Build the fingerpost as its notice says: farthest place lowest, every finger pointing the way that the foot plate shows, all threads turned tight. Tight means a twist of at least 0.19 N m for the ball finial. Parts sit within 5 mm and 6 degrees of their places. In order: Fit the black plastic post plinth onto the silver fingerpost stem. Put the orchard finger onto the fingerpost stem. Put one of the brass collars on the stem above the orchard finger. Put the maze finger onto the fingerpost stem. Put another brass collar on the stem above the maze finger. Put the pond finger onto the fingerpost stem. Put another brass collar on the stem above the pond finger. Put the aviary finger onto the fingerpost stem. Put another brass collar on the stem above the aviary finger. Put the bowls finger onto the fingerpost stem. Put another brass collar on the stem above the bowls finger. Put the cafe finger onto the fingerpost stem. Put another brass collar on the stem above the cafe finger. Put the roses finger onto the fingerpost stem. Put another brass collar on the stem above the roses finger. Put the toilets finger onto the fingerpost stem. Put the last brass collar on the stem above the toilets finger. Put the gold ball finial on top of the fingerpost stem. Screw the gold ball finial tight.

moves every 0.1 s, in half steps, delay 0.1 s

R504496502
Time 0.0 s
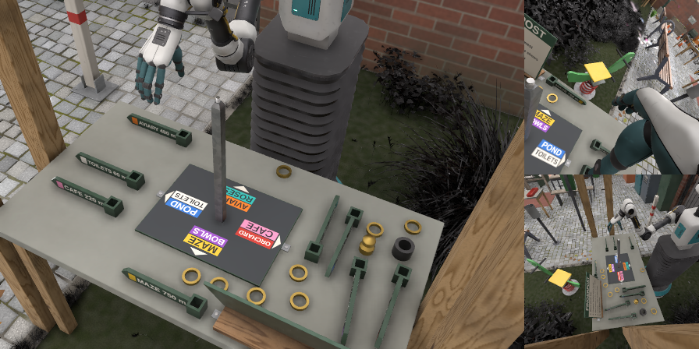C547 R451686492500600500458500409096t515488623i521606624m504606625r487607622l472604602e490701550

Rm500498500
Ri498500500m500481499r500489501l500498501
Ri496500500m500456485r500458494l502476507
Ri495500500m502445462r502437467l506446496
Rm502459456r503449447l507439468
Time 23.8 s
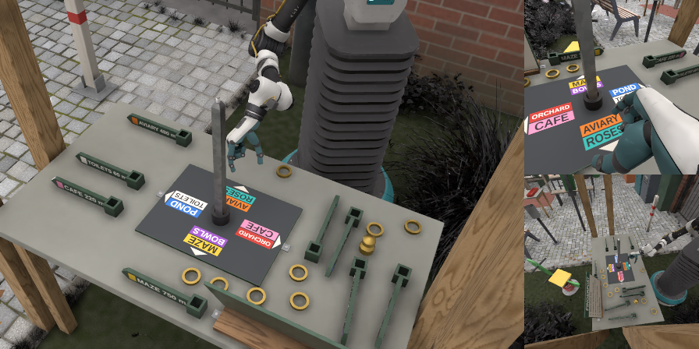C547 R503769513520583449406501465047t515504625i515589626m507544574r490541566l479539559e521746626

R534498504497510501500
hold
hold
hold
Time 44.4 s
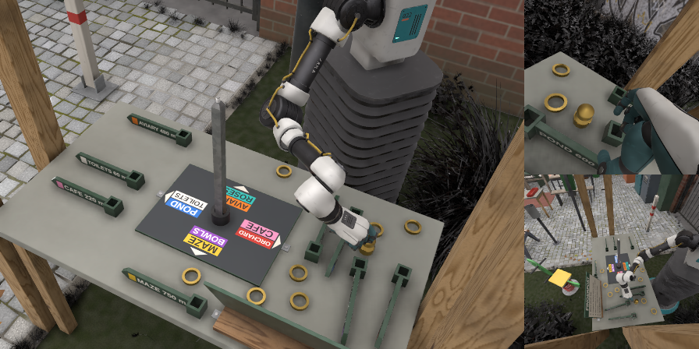C547 R574773444514598515592493462038t515510614i515583615m507543574r490540566l479539559e530734520

R561490410478510500500
R559492413479508501500
R558494419482508500500
R549494433484506501500
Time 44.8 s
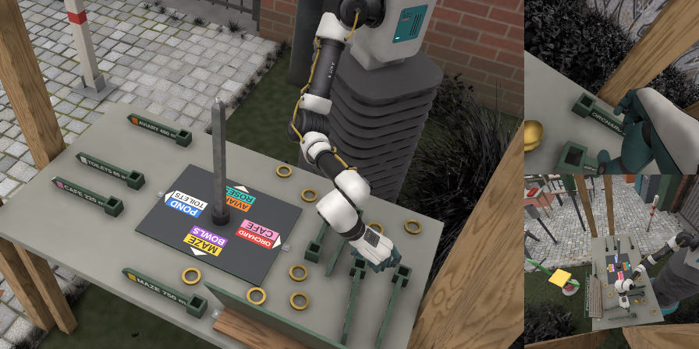C547 R586772425514599501590488458038t515510614i515583615m507543574r490540566l479539559e548733510

R539496448487504500500
R525496468491502500500
hold
hold
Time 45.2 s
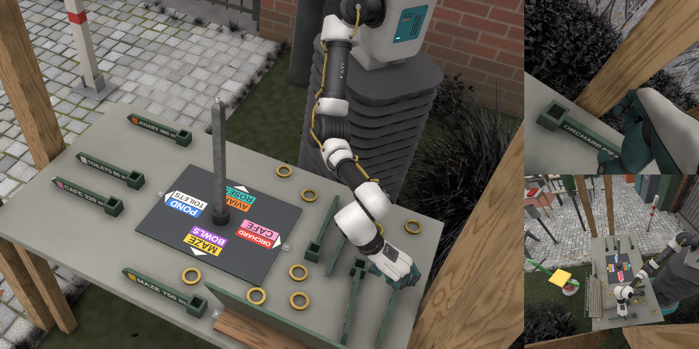C547 R593772415514599494589485457038t515510614i515583615m507543574r490540566l479539559e556730505

hold
R501496503
hold
R502496505
R500496504
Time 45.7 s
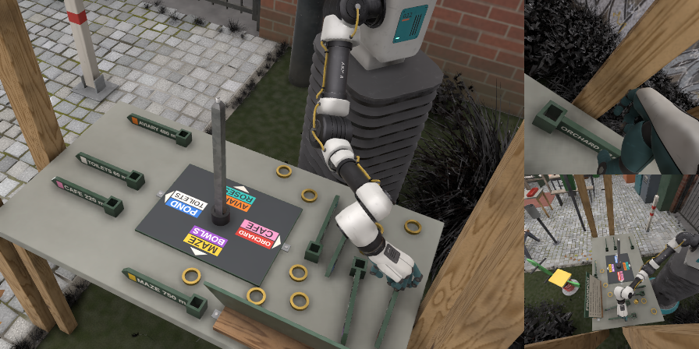C547 R593772415514599493589485457038t515510614i515583615m507543574r490540566l479539559e556730505

hold
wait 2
Rt500500501i500501501
Rt501496505i501506506m499501511
Rt502489509i504514510m498511532
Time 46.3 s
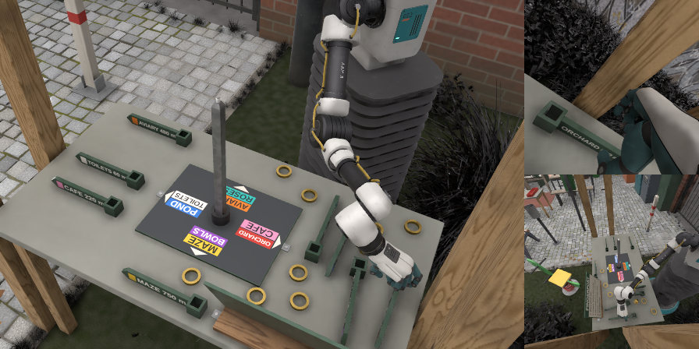C547 R593772415514599493589485457040t515509615i515586617m506543577r490540566l479539559e556730505

Rt501482508i504519507m499539546
Rt499483504i506514502m501559537
Rt499489501i505506500m502544518
Ri504502500m501528503
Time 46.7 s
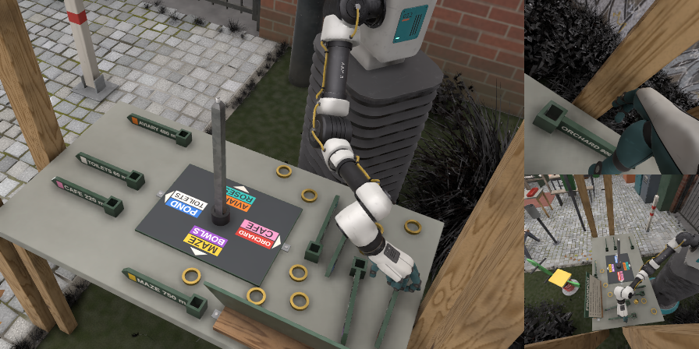C547 R593772415514599493589485457096t515489623i522605624m506595626r490540566l479539559e556730505

Rm500511500
hold
R501504503t500511501i500488501m500489500
R503520504t500516501m500489500
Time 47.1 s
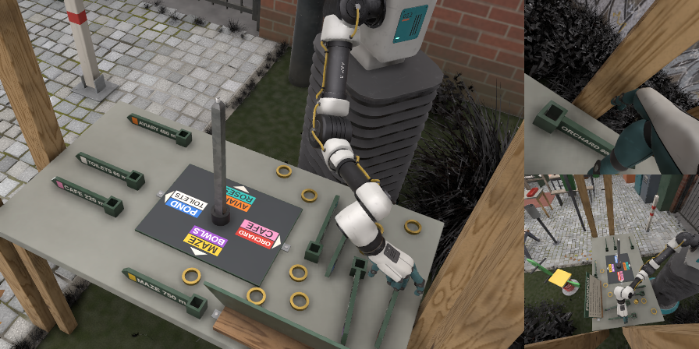C547 R593772415514599493589485457096t515490624i524603625m506603626r490540566l479539559e556730505

R504538502498502499500t500515501i500488500m500489500
R504550500t499512500i500489500m500489500
R507554499t499513500i500488500m500489500
R509550500t500513500i500488500m500488500
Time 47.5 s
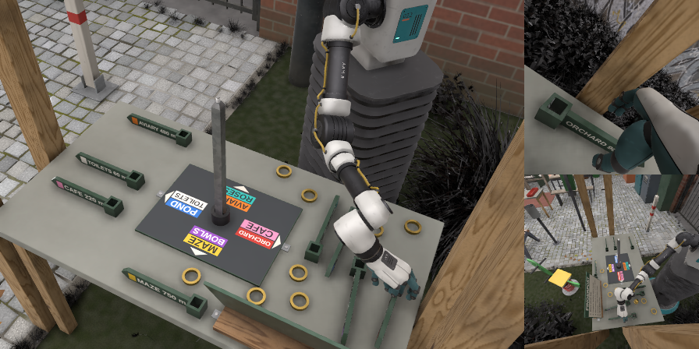C547 R594782415514599493588484456062t515509625i523585626m506587626r490540566l479539559e558731505

R509542500t500511500i500489500m500488500
R505532498t500499500i500497500m500495500
R504520500t501507499i500496500m500496499r500500499l500500499
Rt500502500i500496500m500495500r500500501l501500500
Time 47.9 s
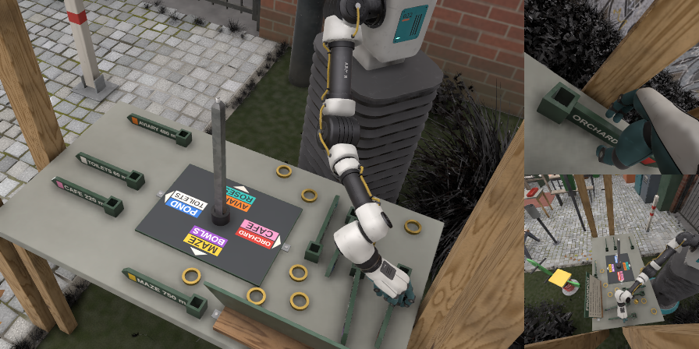C547 R595790414514599493588484456045t515517624i524577626m506577626r490540566l479539559e561729504

Rt500504500
Rt500505499i500496499m500496499r501500500
Rt501518496i499491498m500492497r500500497l500500498
Rt501505500i498494500m498494500r500500499l499500500
